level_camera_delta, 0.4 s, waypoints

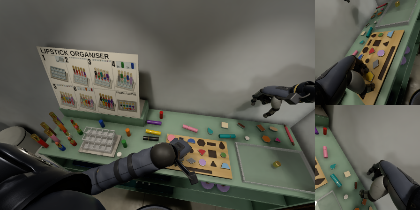R 416 450 376, -1 100 -1, -33 1 94, 32, tips 15 14 124, 15 79 125, 6 44 75, -10 40 66, -21 39 60. L 99 613 233, 0 100 -1, -69 0 -73, 24, tips 15 -19 124, 15 -74 126, 6 -44 74, -10 -40 66, -22 -39 59. Base. Camera 643, 0 75 66, 100 0 0

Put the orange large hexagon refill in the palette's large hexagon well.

R564576484500474500499t500499500i500500500m500500500r501500500l500500500 L500501500500500500499t500499499i500500499m500500500r500500500l500500500 B500500500
